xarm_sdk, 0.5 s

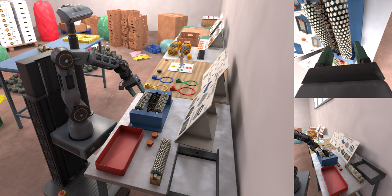R 284 299 135, 53 12 -84, -81 -20 -55, 60. Base. Camera 906 -654 757, -44 74 -51, 87 50 -1
arm.set_servo_cartesian([283.7, 298.9, 134.9, -146.7, -0.2, -76.6])
arm.set_gripper_position(541)
base.move(0.0, 0.0, 0.0)

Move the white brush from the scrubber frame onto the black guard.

arm.set_servo_cartesian([289.8, 304.2, 121.5, -146.9, -0.1, -76.5])
